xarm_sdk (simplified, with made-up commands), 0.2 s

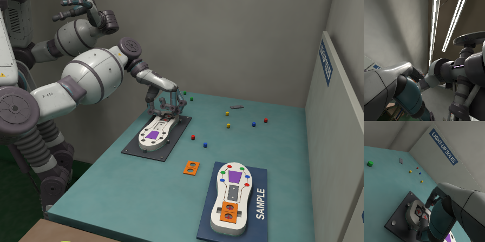R 508 -257 34, 4 -30 -95, 89 -43 17, 20, tips 25 30 133, 25 87 136, 9 54 87. L 163 39 345, -87 -49 1, -40 72 -57, 119, tips 21 13 152, 30 -130 154, 6 -130 154. Base. Camera 395 -1182 525, 16 86 -48, 99 -17 1
right.set_servo_cartesian([507.9, -257.4, 33.5, 169.9, 14.8, 61.6])
right.set_gripper_position(146)
right.move_thumb(24.7, 29.8, 133.3)
right.move_index(25.5, 86.8, 135.8)
right.move_middle(8.7, 54.4, 86.5)
left.set_servo_cartesian([163.2, 38.7, 345.1, -89.5, -55.4, 118.8])
left.set_gripper_position(850)
left.move_thumb(21.4, 13.5, 151.9)
left.move_index(29.9, -129.6, 153.6)
left.move_middle(5.8, -130.1, 154.5)
base.move(0.0, 0.0, 0.0)

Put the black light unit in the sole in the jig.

right.set_servo_cartesian([508.8, -258.4, 43.5, 170.0, 14.3, 61.7])
right.set_gripper_position(148)
right.move_thumb(24.8, 29.6, 133.5)
right.move_index(25.4, 86.9, 135.7)
right.move_middle(8.8, 54.2, 86.3)
base.move(-0.1, 0.0, 0.0)
